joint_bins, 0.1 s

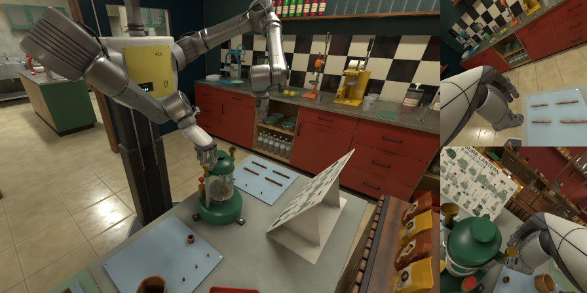R joints 95 45 -121 135 27 -71 131, 522 -72 282, 1 0 -100, 100 4 1, 20, tips 16 32 134, 25 68 135, 6 70 135, -11 43 68. L joints 109 53 -125 99 -75 87 -13, 522 291 353, 0 0 -100, 42 -91 0, 33, tips 14 -26 134, 25 -75 136, 7 -75 135, -11 -44 72. Torso joints 887. Base. Camera 980 -506 700, -59 65 -48, 74 67 0

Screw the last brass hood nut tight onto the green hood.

127 123 133 128 141 115 142 12 128 128 128 128 127 127 128 128 128 128 128 127 128 128 128 128 128 128 128 82 128 128 128 128 128 128 128 128 128 128 128 128 128 128 128 128
